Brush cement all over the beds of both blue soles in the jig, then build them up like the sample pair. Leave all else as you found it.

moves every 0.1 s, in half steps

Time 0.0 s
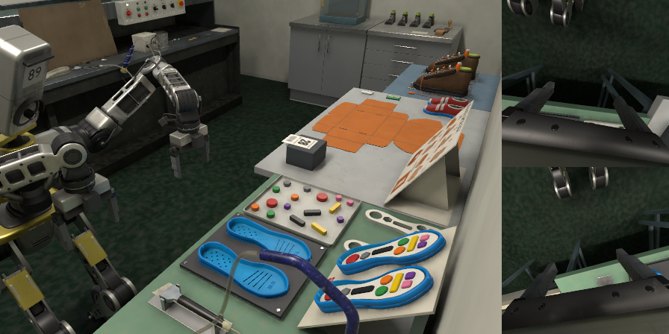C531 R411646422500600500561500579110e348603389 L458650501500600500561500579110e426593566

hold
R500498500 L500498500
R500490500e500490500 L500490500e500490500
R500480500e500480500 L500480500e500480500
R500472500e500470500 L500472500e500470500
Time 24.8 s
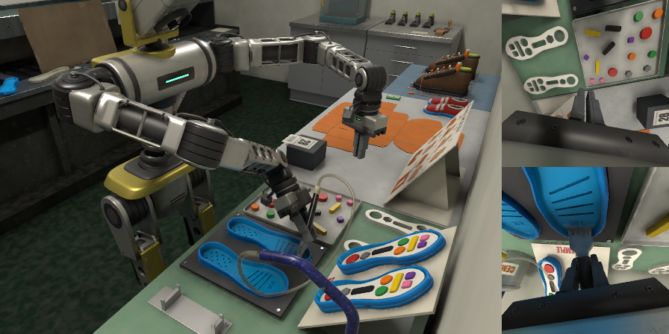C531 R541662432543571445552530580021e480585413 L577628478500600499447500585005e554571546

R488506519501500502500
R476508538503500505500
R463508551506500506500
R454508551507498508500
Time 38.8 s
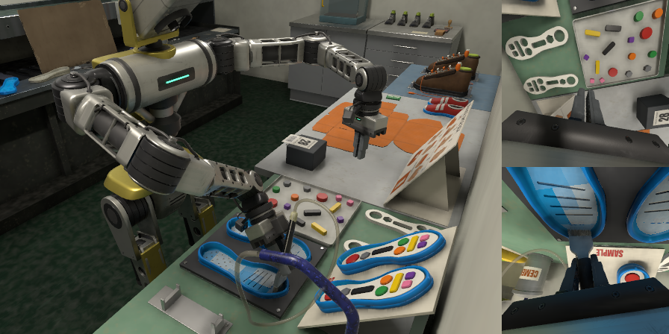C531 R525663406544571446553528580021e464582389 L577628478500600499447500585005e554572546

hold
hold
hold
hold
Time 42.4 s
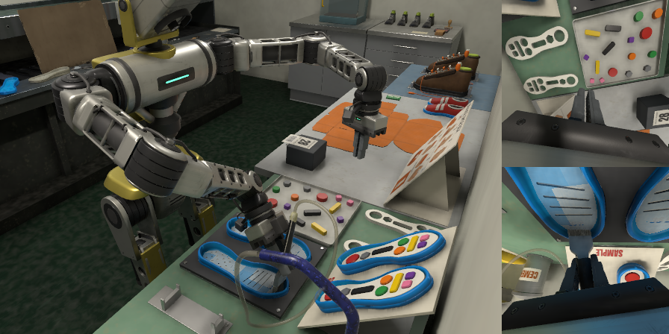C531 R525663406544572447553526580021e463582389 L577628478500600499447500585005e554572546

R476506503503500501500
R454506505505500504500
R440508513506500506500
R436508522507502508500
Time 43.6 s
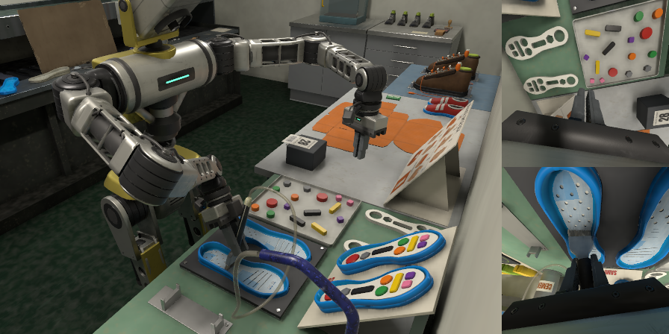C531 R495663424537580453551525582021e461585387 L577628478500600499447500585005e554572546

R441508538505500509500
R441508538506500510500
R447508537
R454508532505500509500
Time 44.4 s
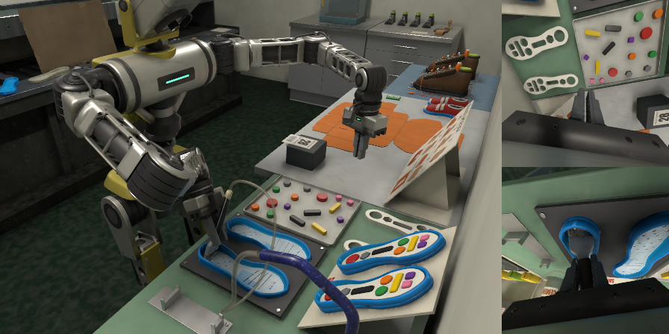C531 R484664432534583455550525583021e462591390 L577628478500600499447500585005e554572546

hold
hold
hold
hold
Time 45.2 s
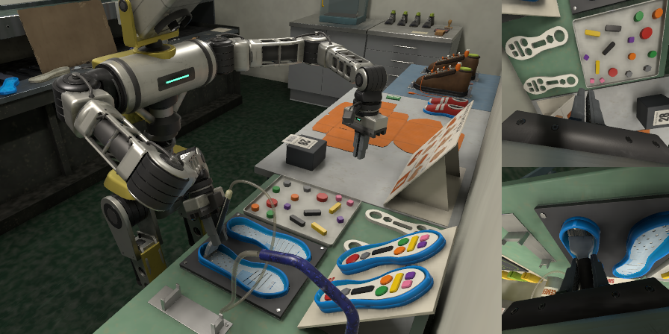C531 R484664432534583455550525583021e462591390 L577628478500600499447500585005e554572546

hold
hold
hold
R498480501e493492492
R509456499
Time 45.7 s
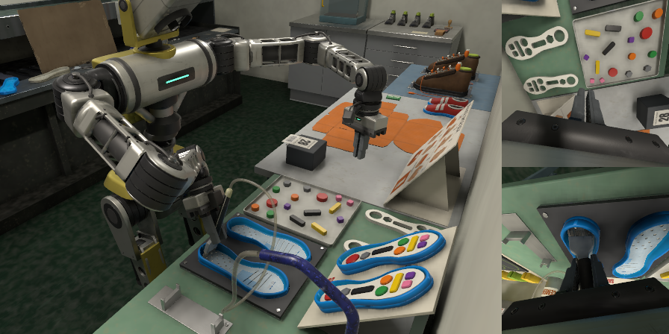C531 R484661432532584456549525583021e462590390 L577628478500600499447500585005e554572546

R541454499499500498500
R570472504496500493500
R594488509495500491500
R608498512495500491500
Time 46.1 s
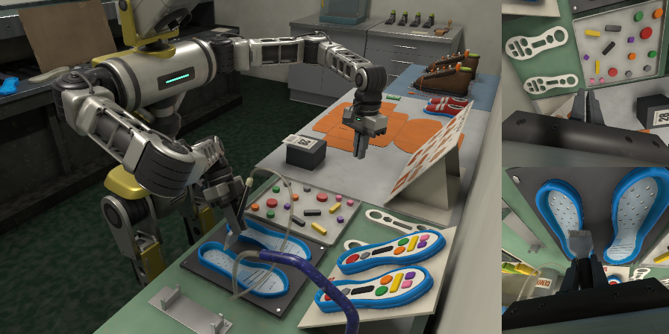C531 R500656433535581454550525583021e466585392 L577628478500600499447500585005e554571546

R613504513495500491500
R612504514495498491500
R600504514494498490500
R587504513495498491500
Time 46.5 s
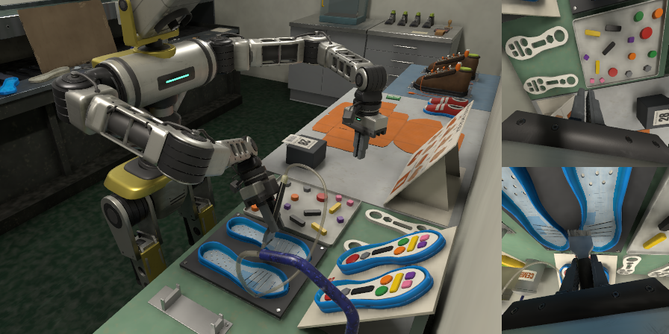C531 R522657436540577450552526582021e473585402 L577628478500600500447500585005e554571546

R562512509497498495500
R537522503
R517532501499500498500
R506534499499500498500
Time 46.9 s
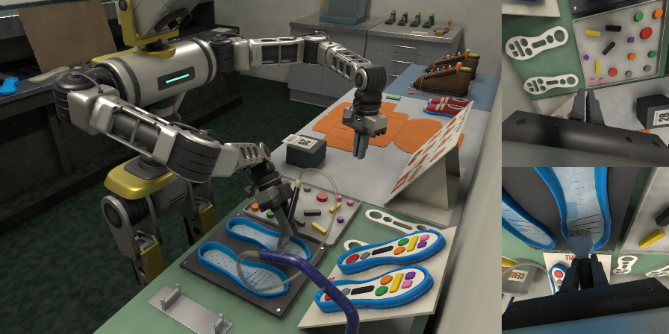C531 R529662437541576449552526581021e476588407 L577628478500600499447500585005e554571546

R500522500
R497506502
R485506518502500503500
R471506536503500505500e501516509
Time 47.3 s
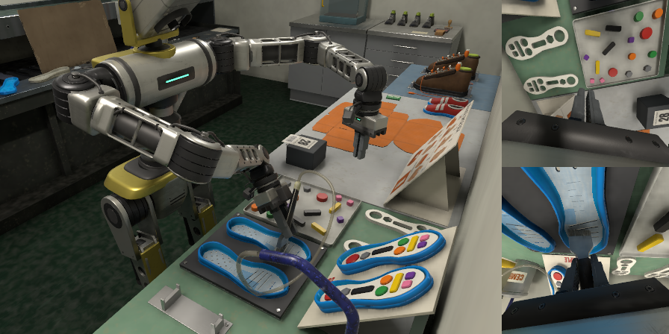C531 R528663439542576449552526581021e476589408 L577628478500600499447500585005e554571546

R460508545506500506500
R454508544504500507500
R454508540505500509500
R458508530
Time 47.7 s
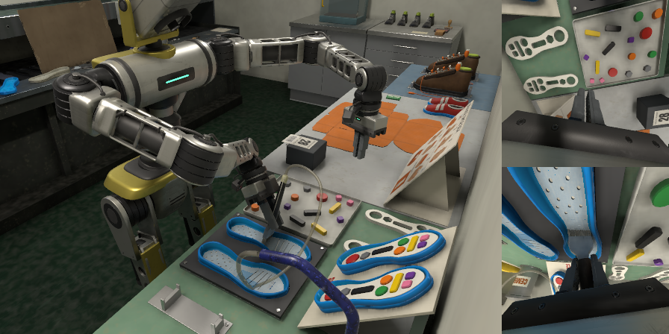C531 R520663447539578451551526582021e477592411 L577628478500600499447500585005e554572546

R473506517503500505500
hold
hold
R494506501
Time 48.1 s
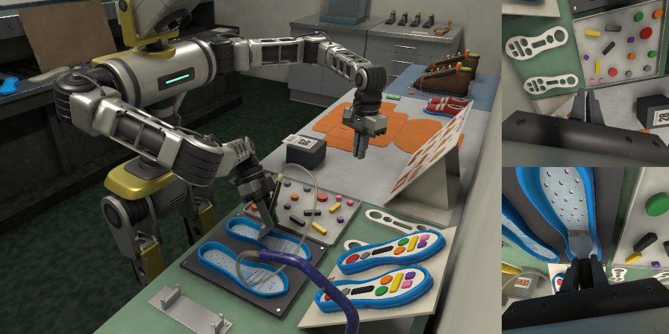C531 R518663448538579452551526582021e477592411 L577628478500600499447500585005e554572546

hold
hold
hold
R499482498
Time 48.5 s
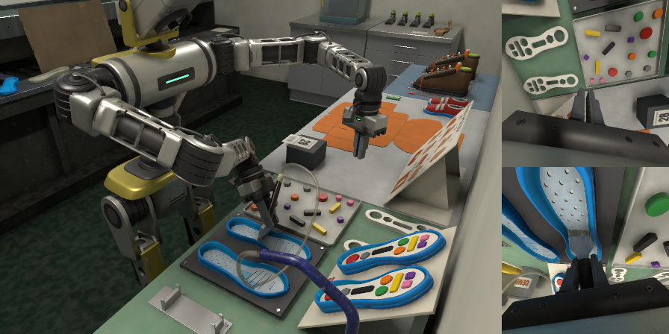C531 R517663449538579452550526582021e477592411 L577628478500600499447500585005e554572546

R504458491
R509454464499500498500
R505470439498500497500
R502486415497500495500
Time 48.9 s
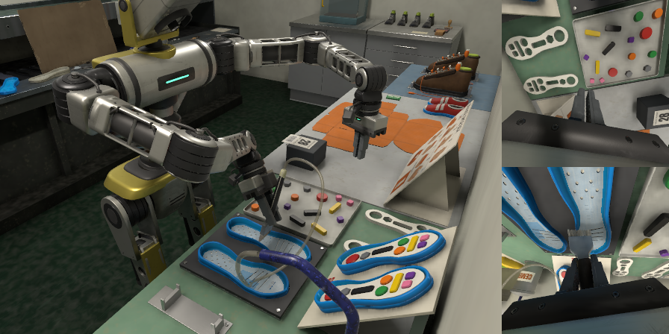C531 R519656439539579452550525583021e475586405 L577628478500600499447500585005e554572546

R500498400496502493500
R497504394496502493500e450486432
R495506395496500493500
R497506406495500496500
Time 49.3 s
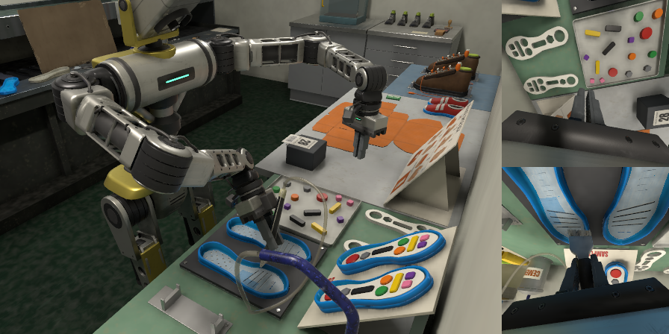C531 R518657417542575449552525581021e465582391 L577628478500600499447500585005e554572546

R498506424495500496500
R501512448
R500522469
R501530486
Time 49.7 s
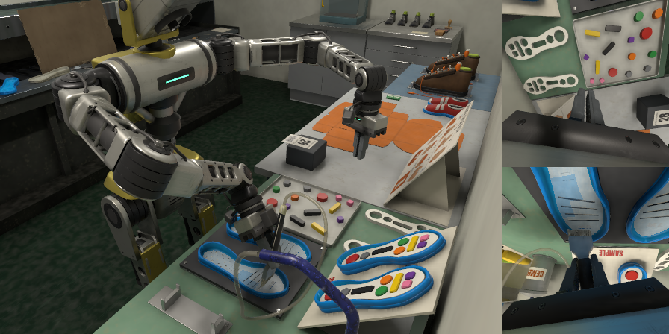C531 R518660407543574448553526581021e459581385 L577628478500600499447500585005e554572546

R501532495
R500522500
R497508502
R478504511503500501500
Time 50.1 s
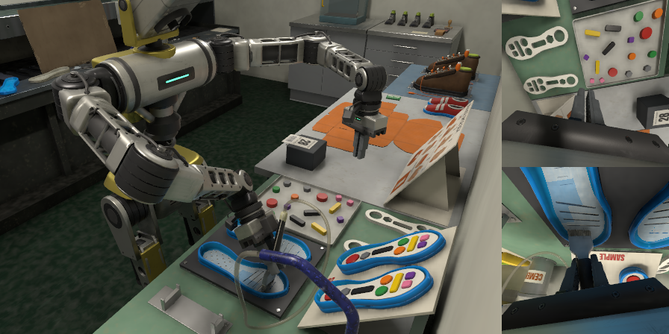C531 R518663407544573448553526581021e459584386 L577628478500600499447500585005e554572546

R460506522505500504500
R449506531506502506500
R447506537505502509500
R450506542505500509500
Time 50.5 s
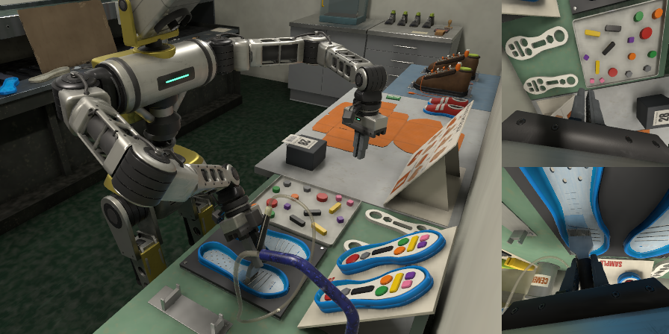C531 R508663414541576450552526581021e458585385 L577628478500600499447500585005e554572546

R453506542505500509500
R454506537504500507500
R458506530504500507500
R471506518
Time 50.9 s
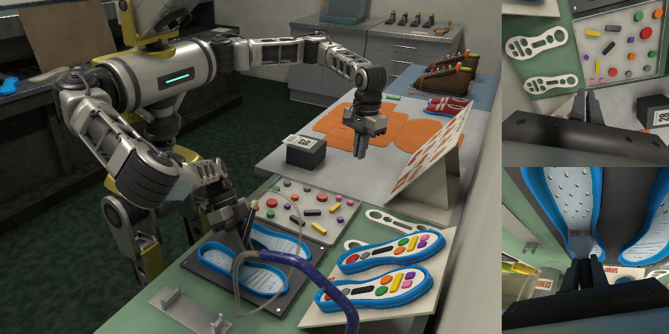C531 R500663420538579451551526582021e459587386 L577628478500600499447500585005e554572546

R486506508
hold
hold
hold
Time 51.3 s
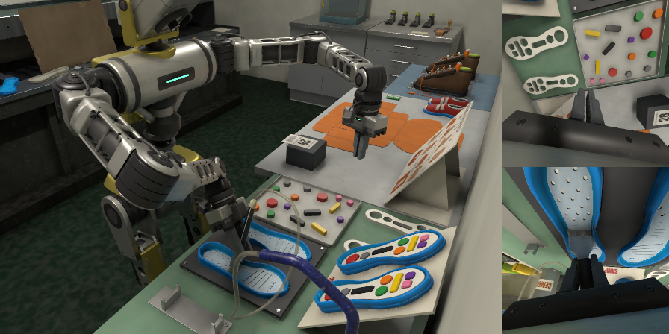C531 R500663421538579451551526582021e459587386 L577628478500600499447500585005e554572546

hold
R499478498
R501454495502500503500
R500452484507502508500
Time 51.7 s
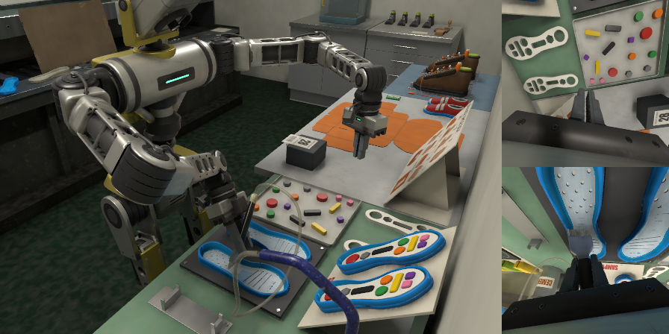C531 R500658420536580453551526582021e458583385 L577628478500600499447500585005e554572546

R486474480514504515500
R473492479520504521500
R465502477523504526500
R461506474524506528500
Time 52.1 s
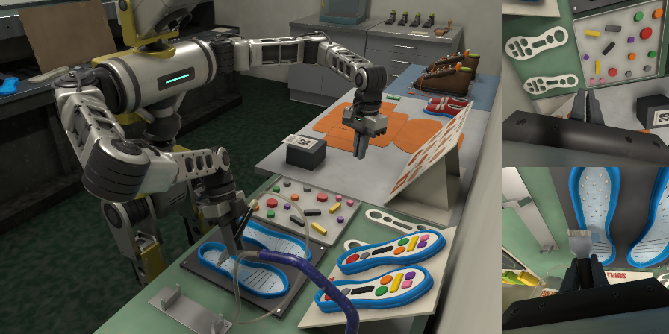C531 R493656415520591465549522584021e450577378 L577628478500600499447500585005e554572546

R461506474525506529500
R461506474525506529500
R460506477525506529500
R464506480524506528500
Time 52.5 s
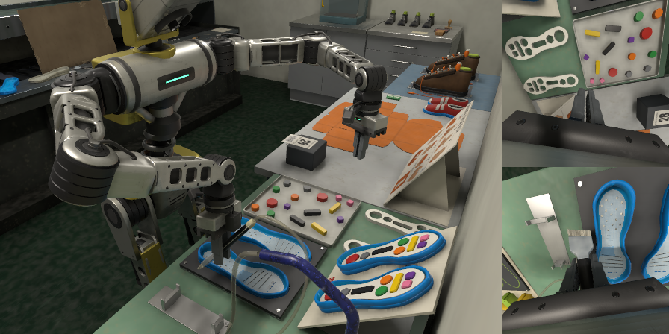C531 R485658410499598482549516586021e440575373 L577628478500600499447500585005e554572546

R467506480524506528500
R468506482525506529500
R466508483525506529500
R464510480525506529500
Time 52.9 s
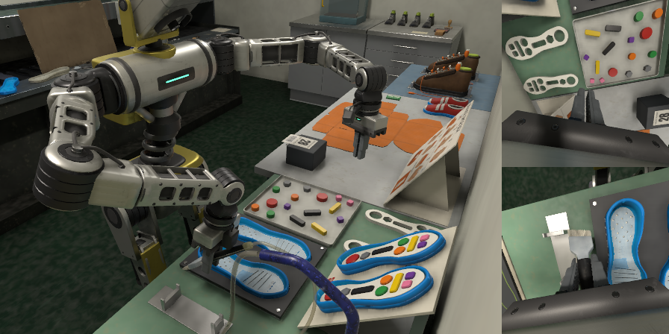C531 R478659406477597501550511586021e435576371 L577628478500600499447500585005e554572546

R463514478525506529500
R464516475524506528500
R464518475524506528500
R464520475524506528500
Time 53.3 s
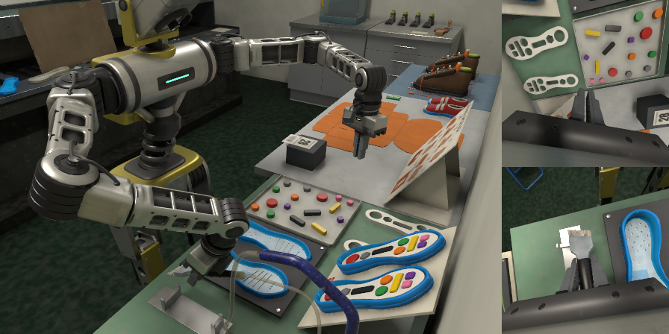C531 R470663401458589520552506585021e432580371 L577628478500600499447500585005e554572546

R465522477525504529500
R469522479525504529500
R473520482524506528500
R478518483518504522500
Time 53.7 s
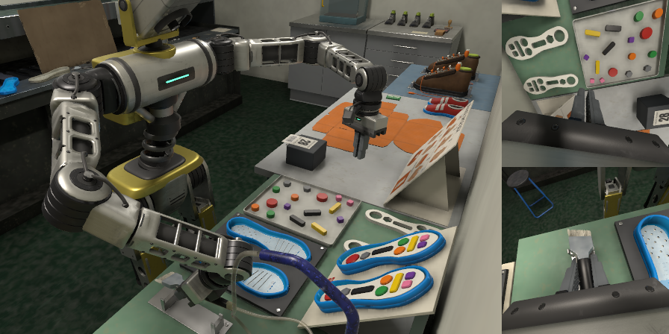C531 R464667396442573537555501584021e435587373 L577628478500600499447500585005e554572546

R483512487515502517500
R491506494
hold
hold
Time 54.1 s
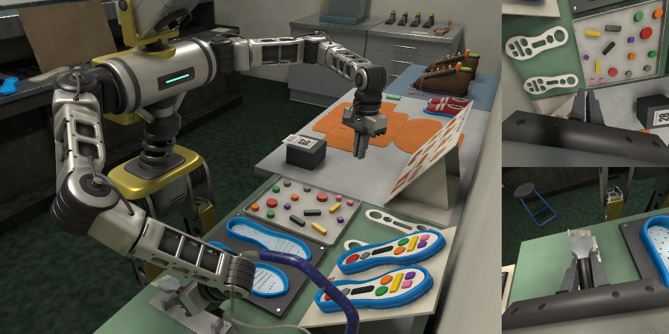C531 R462668395439568540555500584021e436590374 L577628478500600499447500585005e554572546

hold
hold
R500500500500502500500
hold
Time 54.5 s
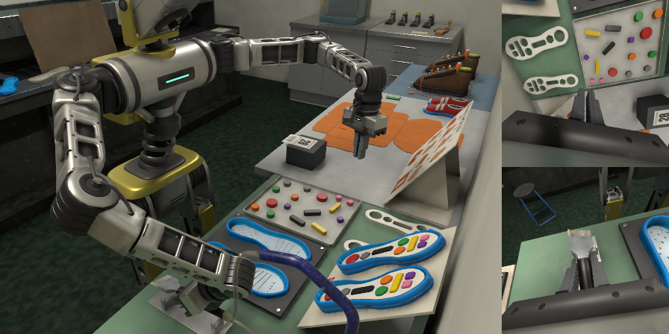C531 R462668395439568541556500583021e436590374 L577628478500600499447500585005e554572546

hold
hold
hold
hold
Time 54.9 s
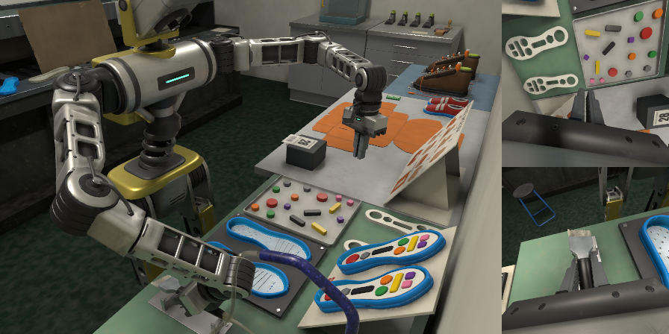C531 R462668395439568541556500583021e436590374 L577628478500600499447500585005e554572546

hold
hold
hold
hold
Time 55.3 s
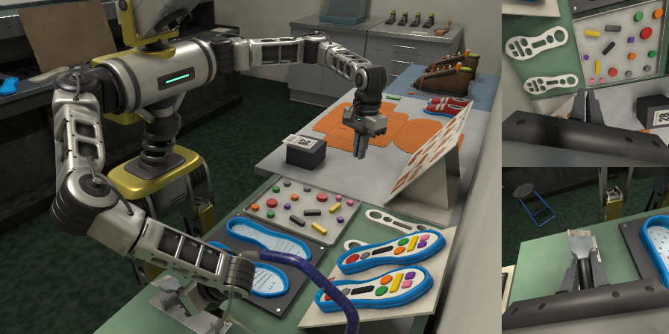C531 R462668395439568541556500583021e436590374 L577628478500600499447500585005e554572546

R511494503493498492500
R522488505486496485500
R530484507479496477500
R534482510476496472500
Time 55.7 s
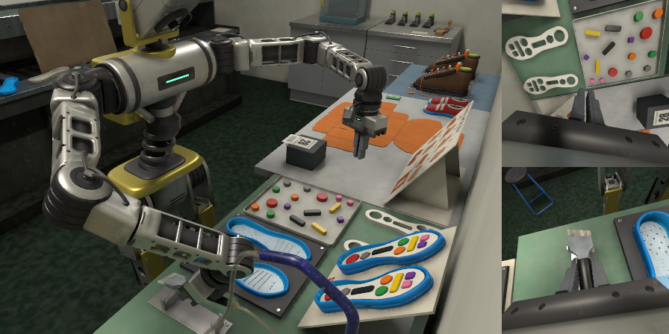C531 R467666396447579531554503584021e435586373 L577628478500600499447500585005e554572546

R541478513475494471500
R543478514475494471500
R546480514475496471500
R546482514475496471500e509470499
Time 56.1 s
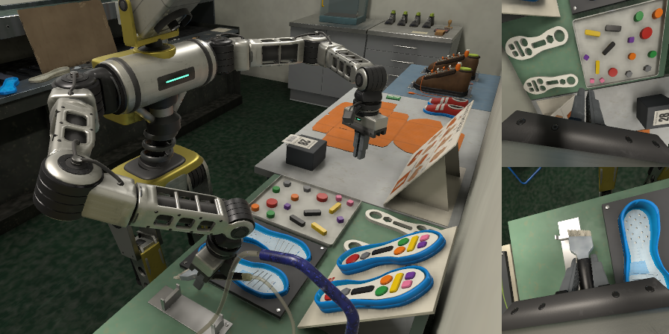C531 R476662399465593513552508585021e433580371 L577628478500600499447500585005e554572546

R546484514475494471500
R546488514475494471500
R543492514476494472500
R541494510476494472500
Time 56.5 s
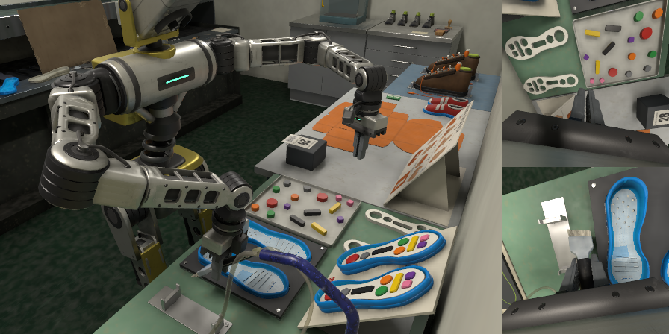C531 R486659402485599494550513586021e437576372 L577628478500600499447500585005e554572546

R539494511475496471500
R539496511475496471500
R542498512474494472500
R548498513474494472500
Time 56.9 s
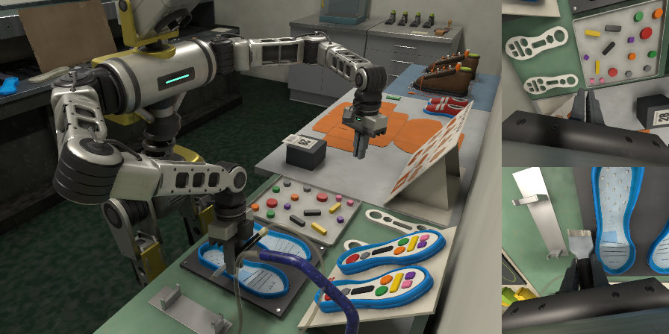C531 R495659405507597475550518585021e441575374 L577628478500600499447500585005e554572546

R549496515475494471500
R550496517475496471500
R548496518475496471500
R547496516475494471500
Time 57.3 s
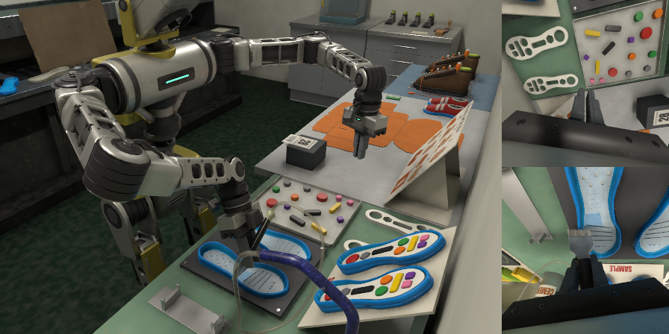C531 R505658408528587459551523583021e450577378 L577628478500600499447500585005e554572546

R537496511476494472500
R526498508479496477500
R521508508486498485500
R520520506
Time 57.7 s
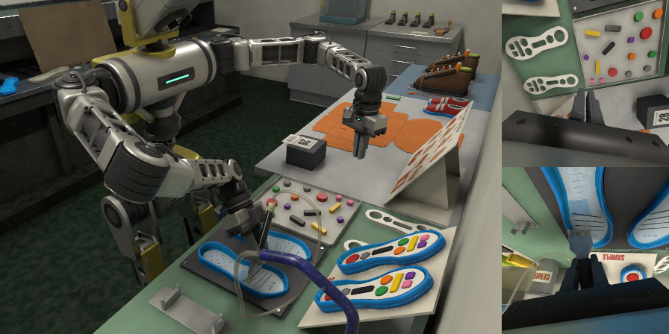C531 R511659410541576449553526581021e456581383 L577628478500600499447500585005e554572546

R514530503
R507532500
R500522500
R497508502
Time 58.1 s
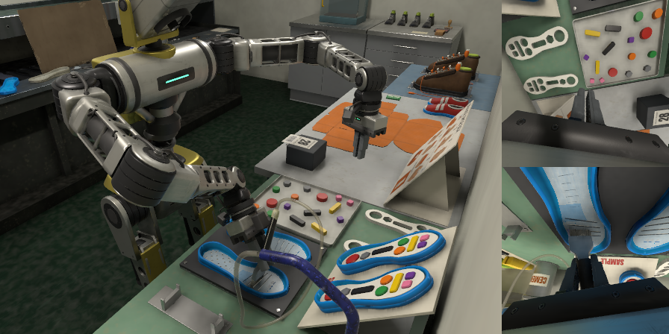C531 R513663410541575449553526581021e458585385 L577628478500600499447500585005e554572546

R482508516
R465508531503498505500
R452510541505498509500
R451510539505500509500
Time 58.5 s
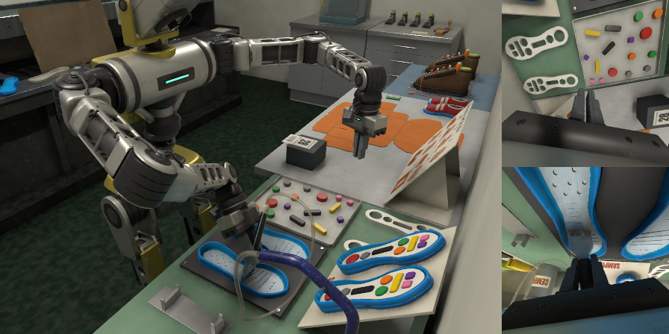C531 R506663416540577450552526582021e459586386 L577628478500600499447500585005e554572546

R453508535505500509500
R458508528505500509500
R471508518
hold
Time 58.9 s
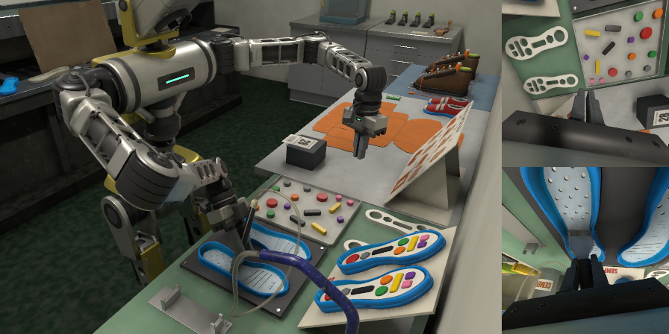C531 R500664421538579451551526582021e459587386 L577628478500600499447500585005e554572546

hold
hold
hold
hold
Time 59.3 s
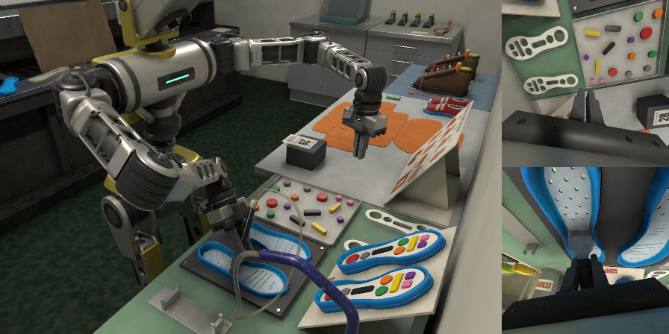C531 R500664421538579451551526582021e459587386 L577628478500600499447500585005e554572546

R497480499
R501456495503500505500
R498454485507502508500
R484474482514504515500
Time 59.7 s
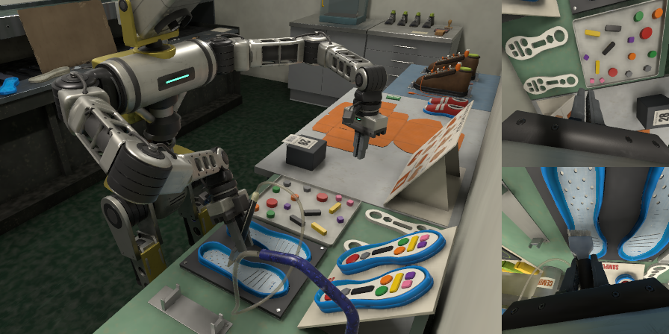C531 R499657419533583455551525583021e457582384 L577628478500600499447500585005e554572546

R472490477520506521500
R465500477523506526500
R461506474524504528500
R461508474525504529500
